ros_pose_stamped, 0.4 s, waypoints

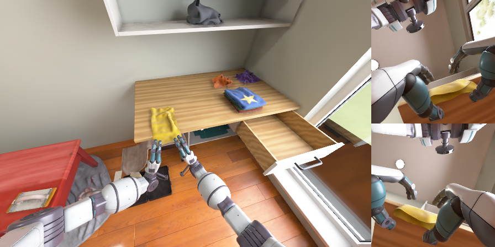R 660 52 750, 68 57 45, -47 -14 87, 85, tips 21 5 153, 30 110 155, 6 110 155. L 637 155 750, 88 -14 45, 47 14 -87, 85, tips 21 -5 154, 30 -111 154, 6 -111 154. Base. Head 0 46. Camera 229 0 1350, 69 0 -72, 0 -100 0
right_pose: {position: {x: 0.6604, y: 0.0518, z: 0.7503}, orientation: {x: 0.175, y: 0.492, z: 0.734, w: 0.435}}
right_gripper: {position: 0.0848}
right_thumb: {thumb_x: 0.0210, thumb_y: 0.0052, thumb_z: 0.1533}
right_index: {index_x: 0.0297, index_y: 0.1104, index_z: 0.1549}
right_middle: {middle_x: 0.0060, middle_y: 0.1105, middle_z: 0.1548}
left_pose: {position: {x: 0.6373, y: 0.1546, z: 0.7502}, orientation: {x: -0.299, y: 0.431, z: -0.585, w: 0.618}}
left_gripper: {position: 0.0851}
left_thumb: {thumb_x: 0.0213, thumb_y: -0.0051, thumb_z: 0.1535}
left_index: {index_x: 0.0303, index_y: -0.1106, index_z: 0.1543}
left_middle: {middle_x: 0.0058, middle_y: -0.1107, middle_z: 0.1545}
base: {forward: 0.0000, left: 0.0000, turn_left: 0.000}
head: {pan: 0.000, tilt: 0.804}

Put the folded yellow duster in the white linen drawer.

right_pose: {position: {x: 0.6753, y: 0.0575, z: 0.7668}, orientation: {x: 0.169, y: 0.488, z: 0.735, w: 0.439}}
right_gripper: {position: 0.0852}
right_thumb: {thumb_x: 0.0211, thumb_y: 0.0050, thumb_z: 0.1532}
right_index: {index_x: 0.0296, index_y: 0.1099, index_z: 0.1548}
right_middle: {middle_x: 0.0060, middle_y: 0.1100, middle_z: 0.1548}
left_pose: {position: {x: 0.6529, y: 0.1566, z: 0.7661}, orientation: {x: -0.294, y: 0.431, z: -0.585, w: 0.621}}
left_gripper: {position: 0.0854}
left_thumb: {thumb_x: 0.0214, thumb_y: -0.0049, thumb_z: 0.1535}
left_index: {index_x: 0.0302, index_y: -0.1108, index_z: 0.1543}
left_middle: {middle_x: 0.0058, middle_y: -0.1109, middle_z: 0.1545}
base: {forward: -0.0001, left: -0.0002, turn_left: 0.000}
head: {pan: 0.001, tilt: 0.804}
